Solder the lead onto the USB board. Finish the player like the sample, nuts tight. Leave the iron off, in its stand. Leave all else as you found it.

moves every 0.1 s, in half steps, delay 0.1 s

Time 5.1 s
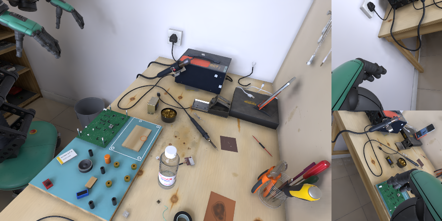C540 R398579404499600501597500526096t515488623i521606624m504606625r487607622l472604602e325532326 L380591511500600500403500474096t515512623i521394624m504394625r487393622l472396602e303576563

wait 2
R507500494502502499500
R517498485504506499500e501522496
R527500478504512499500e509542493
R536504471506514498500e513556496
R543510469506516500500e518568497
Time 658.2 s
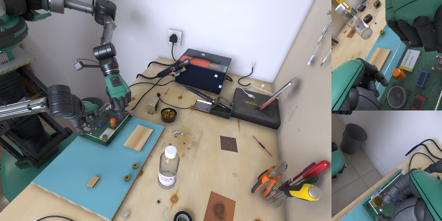C540 R439627366501600501498499600009t515530624i515564625m506544574r490540566l479539560e362590331 L461628390500600500446500584032t515486624i515421625m506457574r490460566l478461560e434566494

Rt500504500i500496500
Rt500504500i500495500
Rt500504500i501495500
Rt500504500i501495500 Li500498500
Rt500504500i501495500 Lt500499501
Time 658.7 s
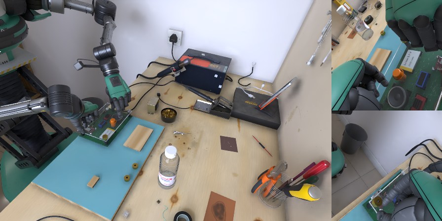C540 R439626366501600501498499600000t515536624i516558626m506544574r490540566l479539560e362590331 L461627390500600499446501584031t515486624i515421626m506457574r490460566l478461560e434566494

Rt500504500i499500500
Rt500504500 Lt500499501i500498500
Rt500504500i500501499
Ri500498499
Rt501510496i503486496m500500499r500500499l500500499
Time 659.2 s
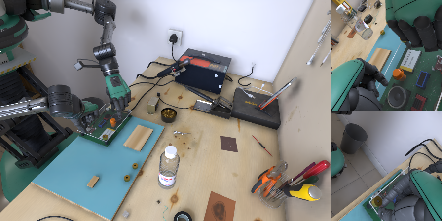C540 R439627366501600501498499600000t515542624i516558625m506544574r490540566l479539560e362590331 L461627390500600500446500584031t515485625i515421626m506457574r490460566l478461560e434566494

Rt503525487i506471486m500500497r500500497l501500498
Rt506538474i509458472l501500497
Rt507540472i510456468m500500497r500500497
Rt507538473m500500497r500500497l501500497 L499516502i500498500
R500500500m500500497r500500497 Lt499500500
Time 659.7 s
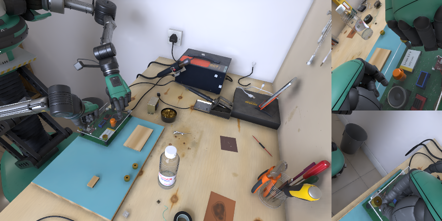C540 R439627366501600501498499600000t514549621i516556625m506544570r490540562l479539556e362590331 L461627390500600500446500584031t515485625i515421625m506457574r490460566l478461560e434566494

Rm500500497r500500497l500500498 L499514502t499500500
Rm500500497r500500497l500500498 Lt500501500
Rm500500497l500501498 Li500499500
Rm500500497r500501498l500501498
Rm500500497 Li500499500
Rm500500497r499501499l500501499
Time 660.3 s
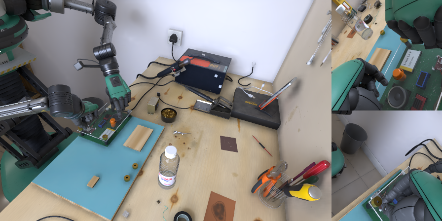C540 R439626366501600501498499600000t513550620i516556625m506544565r491540558l479540552e362590331 L461627390500600500446500584032t515485624i515420625m506457574r490460566l478461560e434566494

Rm500501498r499501499l500501499
Rl500501499
Rr500501499l500501499 Li500499500
Rr500501499 Li501500500
Rr500502499 Li501500500
Li500501500
Li499500500
Rt509534475
hold
L499514504
Li500501500
hold
Lt499501500
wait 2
R500500500498502501500
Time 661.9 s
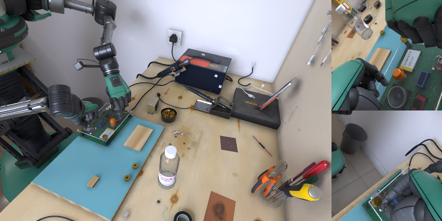C540 R439626366501600501498499600000t513550620i516556625m506545563r490543556l478542551e362590331 L461627390500600500446500584032t515486624i515420625m506457574r490460566l478461560e434566494

R502500499498506501500 Lt499501500
R502500499501508502500 Li500501501
R500500500501508502500
R500502500500508500500
R500502500500508500500
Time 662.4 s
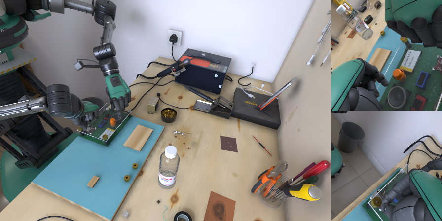C540 R439626366500600500504500600000t513550620i516556625m506545563r490543556l478542551e361590330 L461627390500600499446501584032t515486624i515421626m506457574r490460566l478461560e434566494

R500500500500508500500
R502500499500508500500
R502500499500508500500 L499516504i501501499
R502500499500508500500
R500500500500508500500
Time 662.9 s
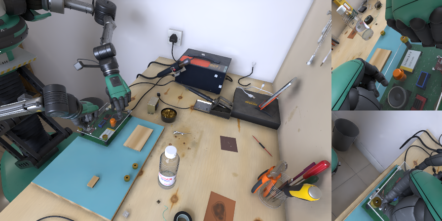C540 R439626366500600500511500599000t513550620i516556625m506545563r490543556l478542551e359591330 L461628390500600500446500584032t515486624i515421625m506457574r490460566l478461560e434566494

R500502500500508500500
R502502499500508500500
R502500499500508500500
R502500499500508500500 Lt499500501
R500500500500508500500 Li500500501
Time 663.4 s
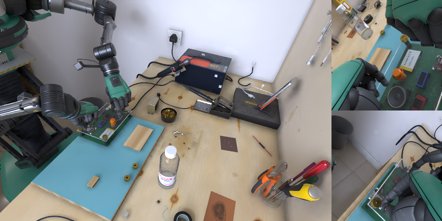C540 R439627366500600500518500598000t513550620i516556625m506545563r490543556l478542551e358592329 L461628390500600500446500584031t515486624i516421625m506457574r490460566l478461560e434566494

R502500499500508500500
R502500499500508500500
R502500499500508500500 Li499499500
R500502500500508500500 Lt499501500
R500502500500508500500
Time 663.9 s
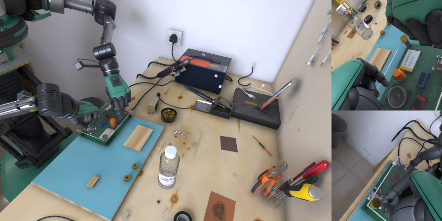C540 R439626366500600500525500597000t513550620i516556625m506545563r490543556l478542551e356593329 L461627390500600500446500584031t515485625i515421626m506457574r490460566l478461560e434566494

R502502499500508500500
R502500499500508500500
R502500499500508500500 Li500498500
R502500499500508500500
R502500499500510500500 Lt499502500
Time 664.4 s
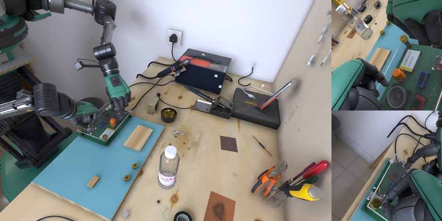C540 R439626366500600500532500595000t513550620i516556625m506545563r490543556l478542551e354594328 L461627390500600500446500584031t515485625i515421626m506457574r490460566l478461560e434566494

R502502499500508500500
R502502499500506500500
hold
hold
R500500500t508533477i510456468
Rt506521487i507467480m500500502r500499502l500499501
